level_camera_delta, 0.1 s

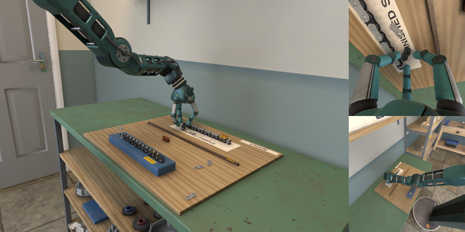R 46 321 960, 4 100 5, -97 3 24, 33, tips 0 -25 152, 22 13 153, -21 12 153. Base. Camera 368, 1 30 96, 100 -3 0

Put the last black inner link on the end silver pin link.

R500512500500500500501t500500500i500500500m500500500 B500500500
